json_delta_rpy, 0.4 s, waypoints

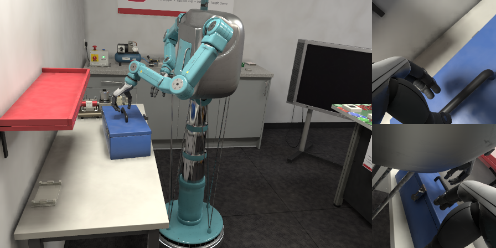R 192 -162 208, 16 16 -97, 69 69 23, 96, tips 15 -12 123, 21 104 125, 4 106 125. L 426 26 204, -17 0 -98, -98 5 17, 36, tips 15 -21 124, 21 -72 125, 5 -72 125. Base. Camera 650 1617 768, -31 -87 -37, -95 31 6

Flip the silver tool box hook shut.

{"right": {"position": {"x": 4.1, "y": -21.5, "z": -3.6}, "rotation": {"roll": -0.4, "pitch": 0.7, "yaw": -1.8}, "thumb": {"thumb_x": 0.1, "thumb_y": 0.4, "thumb_z": 0.1}, "index": {"index_x": 0.0, "index_y": 2.0, "index_z": -0.2}, "middle": {"middle_x": 0.0, "middle_y": 0.2, "middle_z": 0.0}}, "left": {"position": {"x": -21.2, "y": 45.1, "z": 36.5}, "rotation": {"roll": 0.1, "pitch": -2.6, "yaw": -1.7}, "grip": 0.87, "thumb": {"thumb_x": -0.1, "thumb_y": 25.6, "thumb_z": 1.0}, "index": {"index_x": -0.6, "index_y": -24.3, "index_z": 0.8}, "middle": {"middle_x": -0.5, "middle_y": -27.1, "middle_z": 0.3}}, "base": {"forward": 0.0, "left": -0.1, "turn_left": 0.0}}
